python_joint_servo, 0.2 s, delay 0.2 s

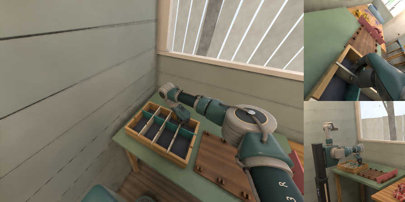R joints 89 -9 -104 61 84 -115 155, 527 85 72, -7 -3 -100, 3 -100 3, 1, tips 15 40 125, 24 56 125, 7 56 126, -10 43 55, -22 42 51. Torso joints 664. Base. Camera 125 43 572, 64 39 -67, 52 -86 0
arm.servo_j([1.549, -0.160, -1.807, 1.063, 1.465, -2.005, 2.711])
arm.gripper.move(0.001)
arm.move_thumb(0.015, 0.040, 0.125)
arm.move_index(0.024, 0.056, 0.125)
arm.move_middle(0.007, 0.056, 0.126)
arm.move_ring(-0.010, 0.043, 0.055)
arm.move_little(-0.022, 0.042, 0.051)
torso.move(0.664)
base.move(0.000, 0.000, 0.000)

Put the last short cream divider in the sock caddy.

arm.servo_j([1.524, -0.160, -1.788, 1.057, 1.433, -2.013, 2.709])
arm.gripper.move(0.000)
arm.move_thumb(0.015, 0.044, 0.124)
arm.move_index(0.024, 0.054, 0.124)
arm.move_middle(0.007, 0.054, 0.125)
arm.move_little(-0.021, 0.041, 0.052)
torso.move(0.667)
